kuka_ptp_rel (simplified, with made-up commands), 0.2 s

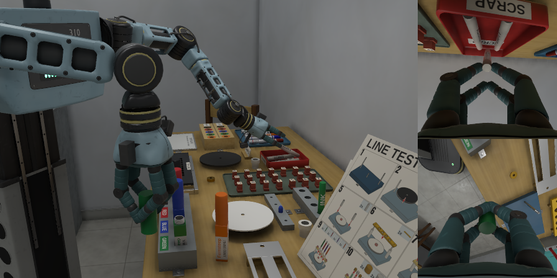R joints 102 43 -111 91 -82 77 -143, 519 -212 214, 0 0 -100, 99 15 0, 0, tips 19 0 127, 19 6 132, -19 0 127, -19 -6 133. L joints 77 83 -125 94 -4 -47 38, 460 614 94, 61 60 -52, -70 71 0, 10, tips 19 12 131, 19 -14 131, -19 -5 128, -19 6 128. Torso joints 776. Base. Camera 865 -627 487, -47 84 -29, 88 48 -2

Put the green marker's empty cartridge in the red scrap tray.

L: PTP_REL {A1 -0.49, A2 0.03, A3 0.56, A4 -0.01, A5 -0.01, A6 0.01, A7 -0.09}
L: GRIP(13.9)
L: SET_thumb({thumb_x 0.0, thumb_y 7.6, thumb_z 1.4})
L: SET_index({index_x 0.0, index_y -9.2, index_z 2.1})
L: SET_middle({middle_x 0.0, middle_y -7.4, middle_z 1.3})
L: SET_ring({ring_x 0.0, ring_y 7.4, ring_z 1.4})
